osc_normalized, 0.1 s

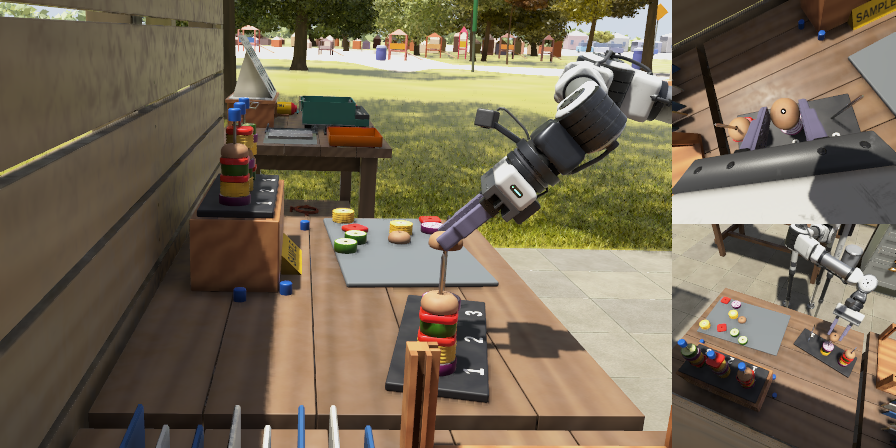R 909 6 156, 61 -36 -71, -51 -86 0, 41. Base. Camera 1359 780 403, -34 -90 -26, -94 34 3

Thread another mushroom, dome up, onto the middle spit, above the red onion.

[0.000, 0.000, 0.000, 0.000, 0.000, 0.000, 0.04, 0.000, 0.000, 0.000]
